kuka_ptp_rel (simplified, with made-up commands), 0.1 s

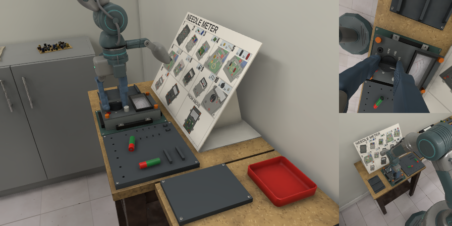R joints 7 37 107 -1 35 96, 557 -66 41, 0 -1 -100, 98 -22 1, 37. Torso joints 162. Base. Camera 282 -766 431, 46 73 -50, 84 -55 -3

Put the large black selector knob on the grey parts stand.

PTP_REL {A1 0.06, A2 -0.11, A3 -0.12, A4 0.23, A5 0.37, A6 -0.11}
GRIP(27.7)
